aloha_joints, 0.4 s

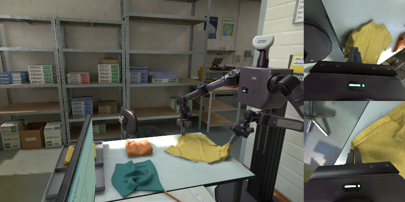R joints 49 44 -63 78 -80 -27 79, 489 -266 17, 0 0 -100, -59 81 0, 3. L joints -35 23 -22 140 4 -72 -81, 329 122 108, 44 -15 -88, 84 -28 47, 0. Torso joints 742. Base. Camera 1134 1093 662, -26 -94 -24, -97 26 2
[-0.609, 0.394, -0.378, 2.446, 0.078, -1.262, -1.418, 0.00, 0.849, 0.762, -1.094, 1.363, -1.389, -0.476, 1.371, 0.03, 0.742, 0.000, 0.000, 0.000]

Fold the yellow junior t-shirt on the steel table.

[-0.609, 0.397, -0.379, 2.444, 0.080, -1.259, -1.416, 0.01, 0.949, 0.781, -1.203, 1.386, -1.390, -0.402, 1.367, 0.05, 0.743, 0.000, 0.000, 0.000]
